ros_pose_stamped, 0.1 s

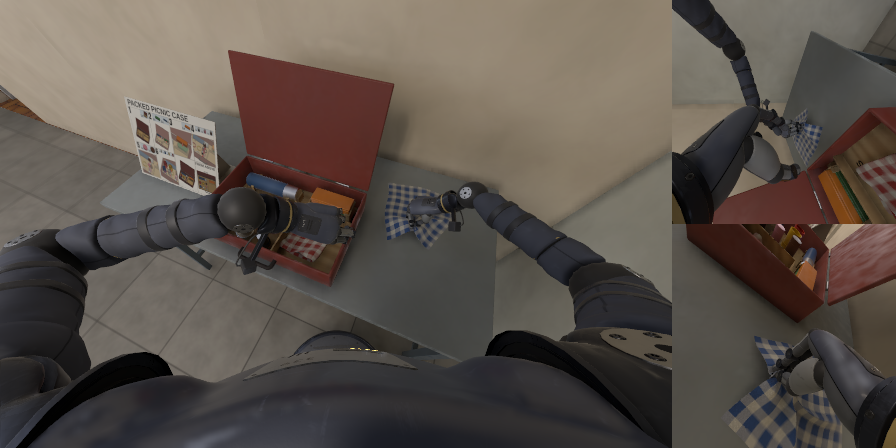R 520 -295 59, 0 -1 -100, 47 88 -1, 0, tips 15 41 122, 24 46 124, 5 38 120, -10 43 56, -22 42 51. L 394 -8 272, 58 -28 -77, 44 90 0, 57, tips 15 -11 125, 23 -83 126, 7 -83 125, -10 -40 66, -21 -39 59. Base. Head -3 58. Camera 119 -4 727, 53 -3 -85, -5 -100 0
right_pose: {position: {x: 0.5195, y: -0.2950, z: 0.0587}, orientation: {x: -0.242, y: -0.970, z: 0.007, w: 0.001}}
right_gripper: {position: 0.0000}
right_thumb: {thumb_x: 0.0154, thumb_y: 0.0410, thumb_z: 0.1223}
right_index: {index_x: 0.0239, index_y: 0.0460, index_z: 0.1243}
right_middle: {middle_x: 0.0050, middle_y: 0.0375, middle_z: 0.1205}
right_ring: {ring_x: -0.0099, ring_y: 0.0431, ring_z: 0.0561}
right_little: {little_x: -0.0220, little_y: 0.0418, little_z: 0.0511}
left_pose: {position: {x: 0.3942, y: -0.0076, z: 0.2724}, orientation: {x: 0.210, y: 0.916, z: -0.077, w: 0.333}}
left_gripper: {position: 0.0569}
left_thumb: {thumb_x: 0.0147, thumb_y: -0.0110, thumb_z: 0.1247}
left_index: {index_x: 0.0234, index_y: -0.0827, index_z: 0.1256}
left_middle: {middle_x: 0.0066, middle_y: -0.0830, middle_z: 0.1255}
left_ring: {ring_x: -0.0097, ring_y: -0.0402, ring_z: 0.0660}
left_little: {little_x: -0.0212, little_y: -0.0391, little_z: 0.0595}
base: {forward: 0.0000, left: 0.0000, turn_left: 0.000}
head: {pan: -0.053, tilt: 1.013}

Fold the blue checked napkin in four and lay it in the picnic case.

right_pose: {position: {x: 0.5198, y: -0.2937, z: 0.0838}, orientation: {x: -0.242, y: -0.970, z: 0.005, w: 0.003}}
right_thumb: {thumb_x: 0.0190, thumb_y: 0.0676, thumb_z: 0.1084}
right_index: {index_x: 0.0178, index_y: 0.0314, index_z: 0.1168}
right_middle: {middle_x: 0.0040, middle_y: 0.0309, middle_z: 0.1160}
right_ring: {ring_x: -0.0100, ring_y: 0.0433, ring_z: 0.0560}
right_little: {little_x: -0.0217, little_y: 0.0418, little_z: 0.0512}
left_pose: {position: {x: 0.3944, y: -0.0077, z: 0.2721}, orientation: {x: 0.210, y: 0.916, z: -0.077, w: 0.333}}
left_gripper: {position: 0.0568}
left_thumb: {thumb_x: 0.0148, thumb_y: -0.0110, thumb_z: 0.1247}
left_index: {index_x: 0.0234, index_y: -0.0833, index_z: 0.1256}
left_middle: {middle_x: 0.0067, middle_y: -0.0825, middle_z: 0.1255}
left_ring: {ring_x: -0.0097, ring_y: -0.0401, ring_z: 0.0656}
left_little: {little_x: -0.0210, little_y: -0.0392, little_z: 0.0595}
head: {pan: -0.053, tilt: 1.011}
